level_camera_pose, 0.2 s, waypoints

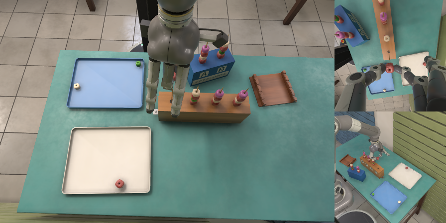R 16 448 279, 0 100 -4, -22 -4 -98, 18, tips 0 -23 175, 30 97 176, 0 18 177, -30 101 174. Base. Camera 1512, 1 93 37, 100 -1 0
R504612320500600496478496402018t500500500i500500500m500500500r500500500 B500500500

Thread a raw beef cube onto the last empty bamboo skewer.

R505616319499600495477495403003t500508497m500489496r500506496
